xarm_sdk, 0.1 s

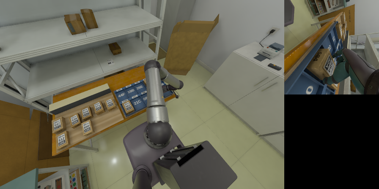R 426 -286 824, 60 0 -80, 1 100 1, 56, tips 15 -1 125, 15 95 126, 7 45 62, -10 43 56, -22 42 51. Base. Camera 5 118 1619, 49 -26 -83, -47 -88 0
arm.set_servo_cartesian([425.8, -285.9, 824.0, 179.6, 37.0, 179.4])
arm.set_gripper_position(493)
arm.move_thumb(15.2, -0.6, 124.7)
arm.move_index(15.2, 94.9, 125.9)
arm.move_middle(6.6, 45.2, 62.3)
arm.move_ring(-9.9, 43.0, 55.7)
arm.move_little(-21.9, 41.8, 51.1)
base.move(0.0, 0.0, 0.0)

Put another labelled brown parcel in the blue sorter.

arm.set_servo_cartesian([424.9, -275.5, 859.3, 179.5, 37.6, 179.4])
arm.set_gripper_position(560)
arm.move_thumb(15.4, -6.4, 124.6)
arm.move_index(15.5, 99.5, 125.8)
arm.move_middle(6.6, 44.2, 68.3)
arm.move_ring(-9.9, 40.0, 58.7)
arm.move_little(-21.9, 41.8, 54.0)
